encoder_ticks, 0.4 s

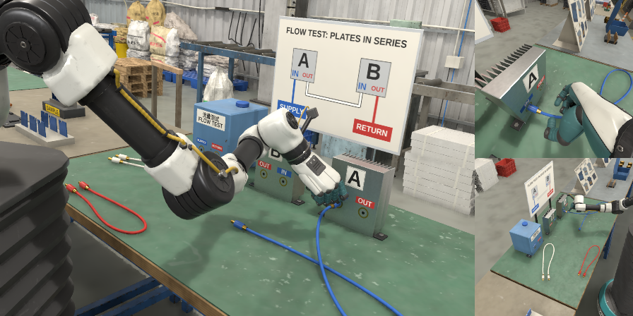R joints 17 37 76 -2 -84 123, 459 -619 909, 48 -14 -87, -49 -86 -13, 14, tips 17 26 106, 17 67 107, 7 43 74, -10 40 66, -22 39 59. Torso joints 399. Base. Camera -581 -549 1347, 94 14 -33, 17 -98 7
2245,2470,2910,2020,1095,3450,14,17,26,106,17,67,107,7,43,74,-10,40,66,-22,39,59,399,0,0,2048

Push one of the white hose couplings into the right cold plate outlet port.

2001,2610,3160,2136,1141,3521,14,17,27,106,17,67,108,7,43,74,-10,40,66,-21,40,59,399,0,0,2048
